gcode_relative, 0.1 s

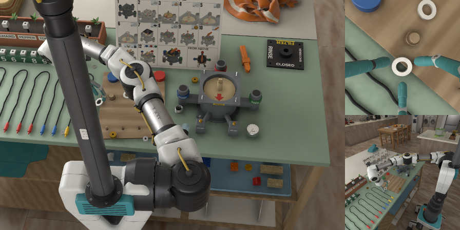R 577 160 29, 2 -36 -93, -97 -25 8, 44, tips 0 -29 199, 25 14 199, -25 14 199. Base. Camera -456 -204 1411, 57 4 -82, 4 -100 -2

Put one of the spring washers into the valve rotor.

G91 G1 X0.1 Y-0.8 Z-2.0 A0.0 B0.0 C0.0 S43.7
